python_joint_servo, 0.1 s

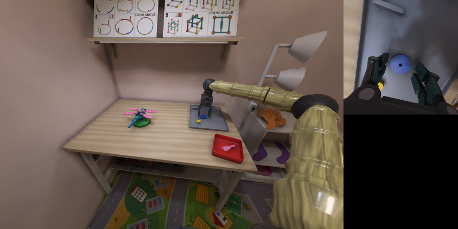R joints 115 63 62 89 -78 -85 -131, 773 -520 40, -1 0 -100, -45 -89 0, 68. Torso joints 404. Base. Head -19 33. Camera 135 -30 532, 79 -27 -55, -32 -95 0
arm.servo_j([2.004, 1.098, 1.086, 1.545, -1.370, -1.488, -2.284])
arm.gripper.move(0.068)
torso.move(0.404)
base.move(0.000, 0.000, 0.000)
head.move(-0.331, 0.580)

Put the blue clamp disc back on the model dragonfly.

arm.servo_j([1.994, 1.101, 1.075, 1.551, -1.375, -1.466, -2.283])
head.move(-0.328, 0.580)
